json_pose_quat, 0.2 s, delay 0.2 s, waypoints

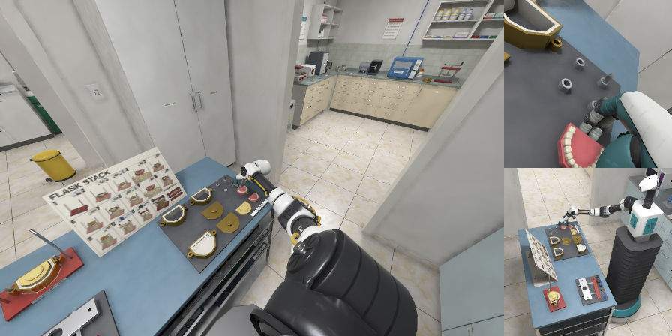R 507 -554 884, 1 0 -100, 100 0 1, 44, tips 16 13 124, 24 72 125, 7 71 125, -10 41 57, -22 41 52. Base. Head -51 38. Camera 47 -73 1558, 50 -61 -62, -77 -63 0
{"arm": {"position": [0.507, -0.554, 0.884], "rotation": [0.004, 0.708, 0.706, 0.006], "gripper": 0.044, "thumb": [0.016, 0.013, 0.124], "index": [0.024, 0.072, 0.125], "middle": [0.007, 0.071, 0.125], "ring": [-0.010, 0.041, 0.057], "little": [-0.022, 0.041, 0.052]}, "base": [0.000, 0.000, 0.000], "head": [-0.883, 0.663]}

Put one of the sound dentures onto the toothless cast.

{"arm": {"position": [0.524, -0.500, 0.915], "rotation": [0.005, 0.708, 0.706, 0.006], "gripper": 0.030, "thumb": [0.017, 0.032, 0.121], "index": [0.023, 0.063, 0.123], "middle": [0.006, 0.064, 0.123], "little": [-0.022, 0.042, 0.051]}, "base": [0.000, 0.000, -0.001]}
